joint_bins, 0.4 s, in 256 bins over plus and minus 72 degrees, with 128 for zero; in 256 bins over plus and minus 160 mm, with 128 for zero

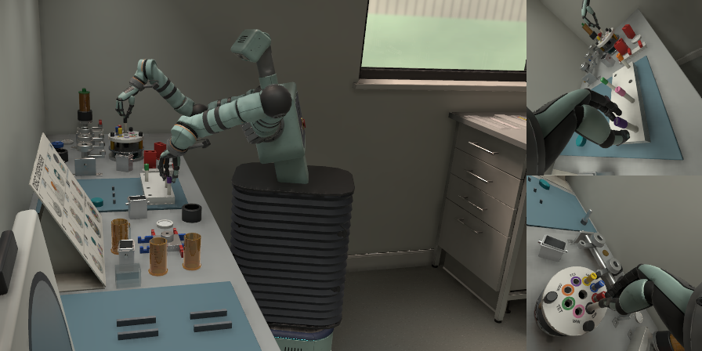R joints 79 22 -6 79 84 -122 36, 657 -97 162, 0 0 -100, 77 64 0, 0, tips 12 34 104, 17 45 105, 4 43 103. L joints 74 133 -78 133 142 -37 -32, 371 378 92, 0 0 -100, -77 64 0, 26, tips 13 -20 104, 21 -58 106, 5 -58 105. Torso joints 141. Base. Camera -25 2100 713, 5 -95 -32, -99 -8 6

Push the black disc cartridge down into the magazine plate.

122 127 127 130 123 134 123 0 129 130 128 128 126 126 128 131 130 128 128 128 128 128 128 128 81 128 128 128 128 128 128 128 128 128 128 128 128 128
